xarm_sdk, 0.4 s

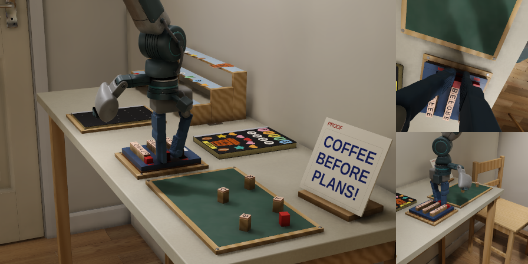R 638 103 28, 0 0 -100, -94 33 0, 15. Camera -233 -922 502, 66 69 -30, 73 -69 0
arm.set_servo_cartesian([638.0, 103.4, 28.5, -179.9, 0.0, -109.4])
arm.set_gripper_position(140)

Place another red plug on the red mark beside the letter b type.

arm.set_servo_cartesian([637.5, 103.9, 28.1, -179.9, 0.0, -109.4])
arm.set_gripper_position(281)
